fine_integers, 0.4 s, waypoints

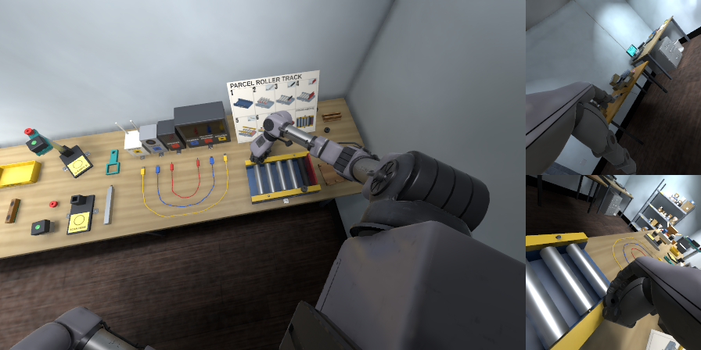R 405 -411 79, -2 -1 -100, 46 89 -1, 22, tips 15 27 124, 22 63 125, 5 64 125, -11 40 62, -27 38 56. L 436 495 296, -26 37 -89, 11 -91 -41, 96, tips 15 12 123, 26 -105 124, 5 -106 125, -16 -106 122, -40 -102 103. Base. Head -60 68. Camera 188 -49 924, 19 -32 -93, -87 -50 0
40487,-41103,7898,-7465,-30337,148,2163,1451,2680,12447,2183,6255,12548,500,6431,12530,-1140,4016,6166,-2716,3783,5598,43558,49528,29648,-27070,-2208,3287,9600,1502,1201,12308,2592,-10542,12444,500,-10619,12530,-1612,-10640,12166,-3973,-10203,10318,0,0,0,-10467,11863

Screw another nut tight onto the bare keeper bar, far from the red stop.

40589,-41147,7906,-19961,-24185,67,656,1576,3768,12227,2085,5585,12361,500,5845,12334,-1144,4117,5698,-2719,3883,5255,43575,49530,29664,-27056,-2205,3279,9600,1500,1194,12310,2592,-10539,12445,500,-10616,12531,-1612,-10639,12166,-3972,-10202,10319,-4,0,-3,-10464,11863
